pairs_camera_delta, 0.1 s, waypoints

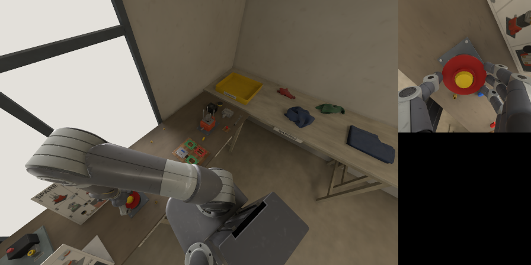R -423 409 811, 0 60 80, -22 -78 58, 97, tips 0 -62 176, 30 50 178, 0 59 178, -30 50 178. Base. Camera 1786, 0 -60 -80

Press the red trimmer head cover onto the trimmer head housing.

position x=+0 y=+4 z=+5 rotation rx=+0.5 ry=+0.2 rz=-0.2 grip=-16 thumb thumb_x=+0 thumb_y=+40 thumb_z=-6 index index_x=+0 index_y=-21 index_z=-3 middle middle_x=+0 middle_y=-21 middle_z=+0 ring ring_x=+0 ring_y=-20 ring_z=-3 | base forward=+0 left=+0 turn_left=+0.0
